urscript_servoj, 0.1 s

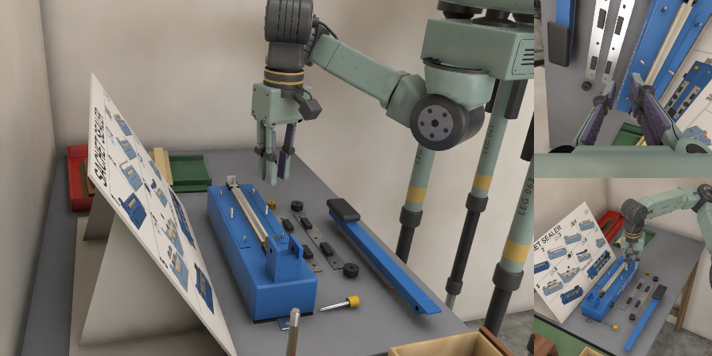R joints 71 104 -68 124 -66 99 -39, 584 -35 884, 0 0 -100, 99 12 0, 23. Torso joints 539. Base. Camera 986 619 1201, -47 -79 -40, -87 48 7
servoj([1.2429, 1.8156, -1.1890, 2.1720, -1.1525, 1.7299, -0.6825])
rq_move(207)
set_torso([0.539])
set_base([0.000, 0.000, 0.0000])

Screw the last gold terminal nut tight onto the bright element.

servoj([1.4333, 1.7947, -1.1687, 2.2402, -1.1397, 1.7369, -1.1014])
set_base([0.000, 0.000, 0.0001])
